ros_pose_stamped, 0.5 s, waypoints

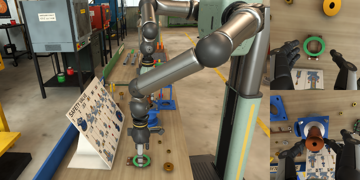R 456 75 981, 1 0 -100, 17 99 0, 45, tips 0 -33 145, 23 77 145, 0 29 146, -23 79 144. L 526 368 825, -1 -1 -100, 17 99 -1, 88, tips 0 54 145, 23 -52 147, 0 -52 147, -23 -52 147. Base. Camera 586 1058 1434, -6 -91 -40, -100 8 -4
right_pose: {position: {x: 0.4556, y: 0.0752, z: 0.9809}, orientation: {x: 0.083, y: 0.997, z: 0.002, w: 0.004}}
right_gripper: {position: 0.0447}
right_thumb: {thumb_x: 0.0000, thumb_y: -0.0333, thumb_z: 0.1447}
right_index: {index_x: 0.0230, index_y: 0.0774, index_z: 0.1451}
right_middle: {middle_x: 0.0000, middle_y: 0.0291, middle_z: 0.1464}
right_ring: {ring_x: -0.0230, ring_y: 0.0790, ring_z: 0.1443}
left_pose: {position: {x: 0.5260, y: 0.3678, z: 0.8250}, orientation: {x: -0.083, y: -0.997, z: 0.003, w: 0.003}}
left_gripper: {position: 0.0880}
left_thumb: {thumb_x: 0.0000, thumb_y: 0.0537, thumb_z: 0.1450}
left_index: {index_x: 0.0230, index_y: -0.0520, index_z: 0.1467}
left_middle: {middle_x: 0.0000, middle_y: -0.0519, middle_z: 0.1465}
left_ring: {ring_x: -0.0230, ring_y: -0.0522, ring_z: 0.1465}
base: {forward: 0.0000, left: 0.0000, turn_left: 0.000}

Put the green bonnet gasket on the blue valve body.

right_pose: {position: {x: 0.4550, y: 0.0747, z: 0.9697}, orientation: {x: 0.083, y: 0.997, z: 0.004, w: 0.006}}
right_gripper: {position: 0.0298}
right_thumb: {thumb_x: 0.0000, thumb_y: -0.0108, thumb_z: 0.1379}
right_index: {index_x: 0.0230, index_y: 0.0774, index_z: 0.1450}
right_middle: {middle_x: 0.0000, middle_y: -0.0037, middle_z: 0.1334}
right_ring: {ring_x: -0.0230, ring_y: 0.0786, ring_z: 0.1445}
left_pose: {position: {x: 0.5259, y: 0.3679, z: 0.8251}, orientation: {x: -0.083, y: -0.997, z: 0.003, w: 0.003}}
left_gripper: {position: 0.0881}
left_thumb: {thumb_x: 0.0000, thumb_y: 0.0536, thumb_z: 0.1450}
left_index: {index_x: 0.0230, index_y: -0.0521, index_z: 0.1466}
left_middle: {middle_x: 0.0000, middle_y: -0.0526, middle_z: 0.1465}
left_ring: {ring_x: -0.0230, ring_y: -0.0521, ring_z: 0.1470}
base: {forward: 0.0000, left: -0.0001, turn_left: 0.000}
